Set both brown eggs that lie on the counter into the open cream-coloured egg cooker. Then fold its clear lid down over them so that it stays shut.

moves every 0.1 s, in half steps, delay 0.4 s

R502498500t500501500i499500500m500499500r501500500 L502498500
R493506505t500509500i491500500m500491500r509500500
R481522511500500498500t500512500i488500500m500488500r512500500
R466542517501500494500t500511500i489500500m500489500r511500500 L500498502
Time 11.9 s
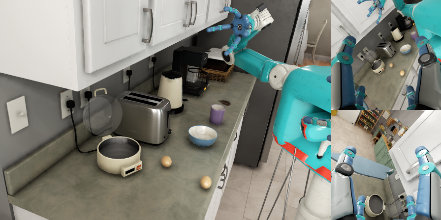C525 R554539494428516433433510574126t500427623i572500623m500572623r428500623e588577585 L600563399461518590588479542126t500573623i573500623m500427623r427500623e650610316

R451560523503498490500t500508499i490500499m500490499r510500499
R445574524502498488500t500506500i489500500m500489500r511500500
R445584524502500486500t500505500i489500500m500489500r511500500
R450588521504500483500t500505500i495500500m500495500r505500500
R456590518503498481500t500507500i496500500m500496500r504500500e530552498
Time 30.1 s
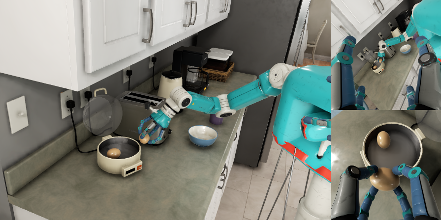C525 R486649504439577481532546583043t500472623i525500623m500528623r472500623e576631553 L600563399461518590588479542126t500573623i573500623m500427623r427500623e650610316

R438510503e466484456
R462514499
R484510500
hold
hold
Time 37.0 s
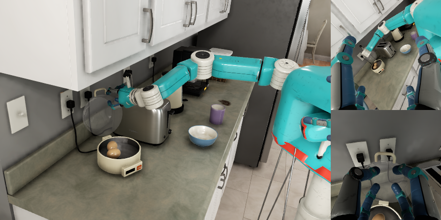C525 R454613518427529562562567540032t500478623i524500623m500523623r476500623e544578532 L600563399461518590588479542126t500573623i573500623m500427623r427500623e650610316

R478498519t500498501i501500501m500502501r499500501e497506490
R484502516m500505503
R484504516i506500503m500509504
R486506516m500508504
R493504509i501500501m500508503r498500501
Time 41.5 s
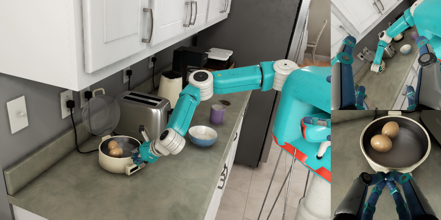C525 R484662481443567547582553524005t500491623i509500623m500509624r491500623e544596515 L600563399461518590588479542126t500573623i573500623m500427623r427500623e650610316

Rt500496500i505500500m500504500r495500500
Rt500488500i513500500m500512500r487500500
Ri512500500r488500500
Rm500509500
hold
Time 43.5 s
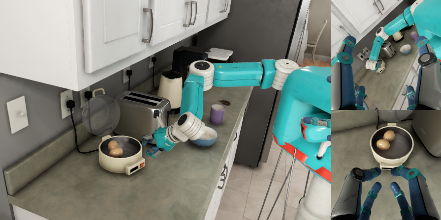C525 R497640470443567547582553524029t500479623i521500623m500521623r479500623e542585514 L600563399461518590588479542126t500573623i573500623m500427623r427500623e650610316

R464472543503500506500t500502500i498500500m500498500r502500500
R453466555505500507500t500503499i496500498m500495498r505500498
R446460562507500509500t500499501i501500501m500502501r499500501
R442458565510500511500
R440458565510500511500
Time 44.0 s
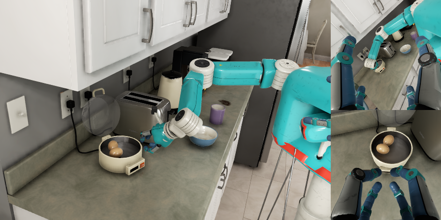C525 R492637475442566548581554524022t500482622i518500622m500517622r482500622e542583517 L600563399461518590588479542126t500573623i573500623m500427623r427500623e650610316

R440456565510500513500
R442458565510500513500
R442458565510500513500
R440456565510500511500
R440456563508500511500e502484512
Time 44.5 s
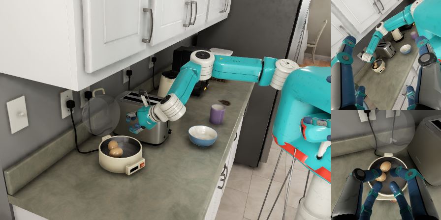C525 R476626493436556553576559529024t500481623i519500623m500519623r481500623e543577526 L600563399461518590588479542126t500573623i573500623m500427623r427500623e650610316

R442458561507500509500e501486508
R449462554505500507500e501490506
R461472542503500506500
R474478528
R488488514
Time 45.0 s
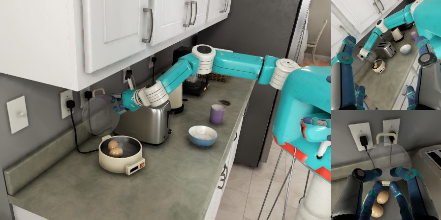C525 R460615510432545558570563534024t500481623i519500623m500519623r481500623e544573531 L600563399461518590588479542126t500573623i573500623m500427623r427500623e650610316

hold
hold
R486494512
R469492524
R462496530502502500500
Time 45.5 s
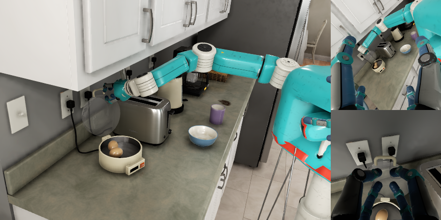C525 R453610516431543558569564534024t500481623i519500623m500519623r481500623e544572531 L600563399461518590588479542126t500573623i573500623m500427623r427500623e650610316

R464502529
R473506524
R482506519
R486504516
R488504512
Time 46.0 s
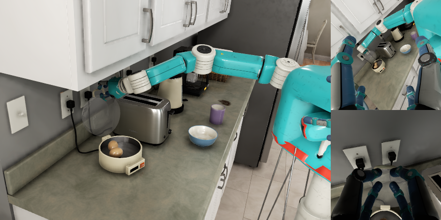C525 R445610522432542560569564534024t500481623i519500623m500519623r481500623e543574528 L600563399461518590588479542126t500573623i573500623m500427623r427500623e650610316

R487506510
R488506512
R493506509
Rr498500500
hold
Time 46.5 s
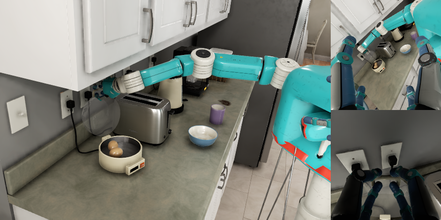C525 R441612526431542559569564534024t500481623i519500623m500519623r482500623e543577524 L600563399461518590588479542126t500573623i573500623m500427623r427500623e650610316

Rm500502501
Rm500503501r497500501
Rr496500501
hold
Rr495500502
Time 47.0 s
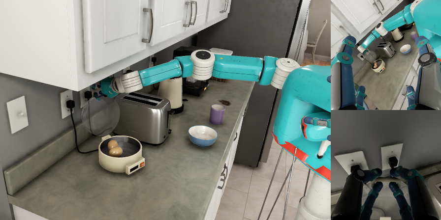C525 R440612527431542559569564534023t500481623i519500623m500518623r483500622e542578523 L600563399461518590588479542126t500573623i573500623m500427623r427500623e650610316

R499506504t500505500i495500500m500497501r502500501
R493508509m500496501r503500501
R493510509500500500500t500506500i495500500m500496500r504500500
R497508506t500500499i494500500m500495500r504500501
R502504500i494500500m500495500r504500501
R511502494t500501499i496500499m500498500r502500500
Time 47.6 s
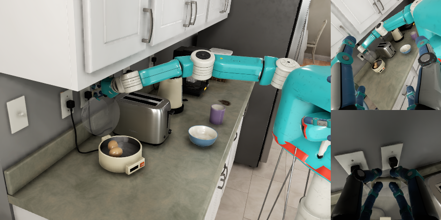C525 R440613527431542559569564534020t500483623i517500623m500517623r484500623e542578523 L600563399461518590588479542126t500573623i573500623m500427623r427500623e650610316

R524498483498500498500t500507498i495500497m500497498r503500498
R538494470497500496500t500511496i491500494m500494495r506500495
R554494454497500494500i492500495r505500496
R567496444495500493500t500507497i494500497m500494497
R570502440493500493500r504500498
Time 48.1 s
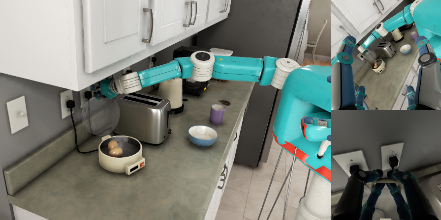C525 R440613527431542559569564534012t500484623i512500624m500509623r491500623e543577524 L600563399461518590588479542126t500573623i573500623m500427623r427500623e650610316

R570508440495500493500m500495498
R571516442495500493500i495500497
R569524442495500493500m500495497
R567534444495502493500t500499502i501500502m500502502r498500503
R563540447495502493500t500499501i501500501m500501501r498500501
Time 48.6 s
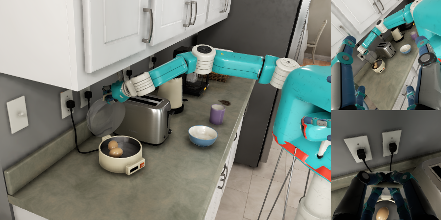C525 R455614513434549557572562531003t500491621i507500621m500507621r493500620e544573530 L600563399461518590588479542126t500573623i573500623m500427623r427500623e650610316

R558548452493500493500t500503499i495500498m500495498r504500498e495516480
R555556456493500493500t500501500i500500501m500500501r501500500
R549564459495500493500t500503499i496500498m500495498r505500498
R543568464495500493500t500505497i493500496m500492496r508500496
R540574468495500495500
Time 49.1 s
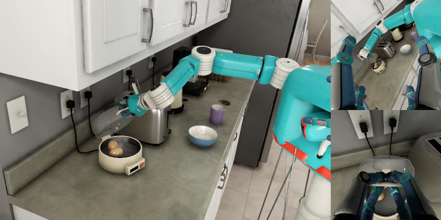C525 R472623497437556554576559528005t500490623i508500622m500509622r491500622e543576528 L600563399461518590588479542126t500573623i573500623m500427623r427500623e650610316

R535578473493500495500t500505497i492500496r508500496
R528574480495500493500t500504499i495500498m500494497r506500498
R520564485495500495500t500499500i500500501m500498499r501500500
R513550490495500497500t500502499i496500498m500494497r505500497
R508534497497500496500t500501499i499500499m500498499r502500499
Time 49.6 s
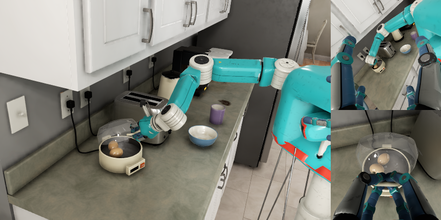C525 R483640488440561552579556526002t500492622i507500621m500507622r493500621e543584523 L600563399461518590588479542126t500573623i573500623m500427623r427500623e650610316

R506522499t500504498i495500497m500494497r505500497
R506518499498500498500
R504512499
Rt500503499
Rt500502499i497500498m500496498r503500498
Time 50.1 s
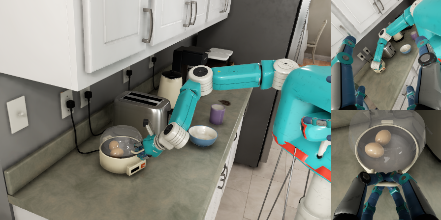C525 R487658484443566549582553523003t500491622i507500622m500508622r493500622e543593519 L600563399461518590588479542126t500573623i573500623m500427623r427500623e650610316

R502498500t500503499i496500498r504500498
Rt500504498i495500497m500494497r505500497
Rt500502499i497500499m500497499r503500499
Rt500499500i499500500m500499500r501500500
Rt500498500i502500500m500501500r498500500
Rt500497500i503500500m500503500r497500500
Rt500496500i504500500m500504500r496500500
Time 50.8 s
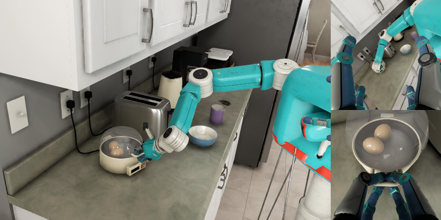C525 R488660484444567549582552523004t500490622i508500622m500508623r492500622e544595519 L600563399461518590588479542126t500573623i573500623m500427623r427500623e650610316

Rt500492500i509500500m500509500r492500500
Rt500491500i510500500m500510500r490500500
Ri509500501r491500501
Rm500506500
Rt500497501
R504492497t500497502i503500501
R511482490t500496502
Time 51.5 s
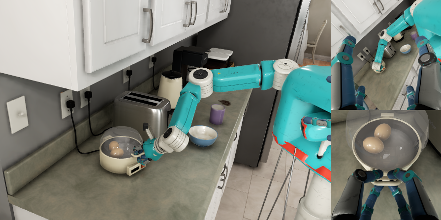C525 R488660484444567549582552523022t500482622i517500622m500517623r484500622e544595519 L600563399461518590588479542126t500573623i573500623m500427623r427500623e650610316

R522466483r499500500
R535448473t500499500
R540432468t500501499
R542422466i499500500e492456485
R538426470e494448483
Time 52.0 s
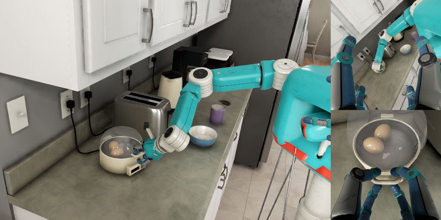C525 R489658483444567549582552523030t500478624i521500623m500521623r480500623e543593519 L600563399461518590588479542126t500573623i573500623m500427623r427500623e650610316

R528442480e496458484
R516464488e499472490
R508486497 Le498502498
hold
Ri501500500
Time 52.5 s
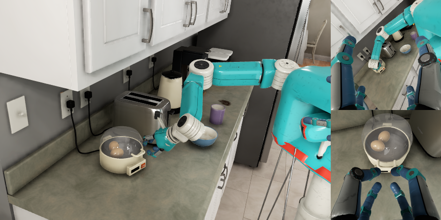C525 R499640474443567548582553523029t500478623i521500623m500521623r479500623e542582516 L600563398461518590588479542126t500573623i573500623m500427623r427500623e650610316

hold
hold
hold
R502498502
hold
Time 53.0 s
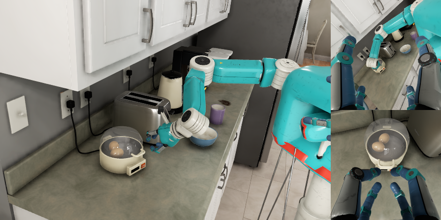C525 R500638473444567548582553523029t500478623i521500623m500521623r479500623e542581516 L600563399461518590588479542126t500573623i573500623m500427623r427500623e650610316

hold
hold
hold
hold
hold
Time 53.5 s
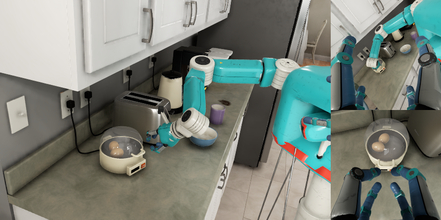C525 R500638473444567549582552523029t500478623i522500623m500521623r479500623e542581516 L600563399461518590588479542126t500573623i573500623m500427623r427500623e650610316

hold
hold
hold
hold
hold
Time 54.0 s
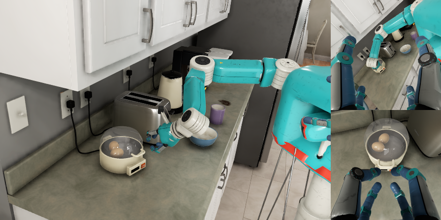C525 R500638473444567549582552523029t500478623i522500623m500521623r479500623e542581516 L600563399461518590588479542126t500573623i573500623m500427623r427500623e650610316

done
